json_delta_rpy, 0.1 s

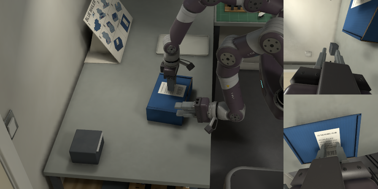R 504 -115 98, 0 0 -100, -13 -99 0, 35. L 457 93 159, 98 -14 -17, -17 2 -99, 30. Base. Camera 366 1231 1321, 15 -71 -68, -99 -14 -7

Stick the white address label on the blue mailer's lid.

{"right": {"position": {"x": -8.7, "y": 1.5, "z": -3.9}}, "left": {"position": {"x": -0.7, "y": 0.3, "z": 0.3}, "rotation": {"roll": 0.0, "pitch": 0.0, "yaw": -0.2}}}
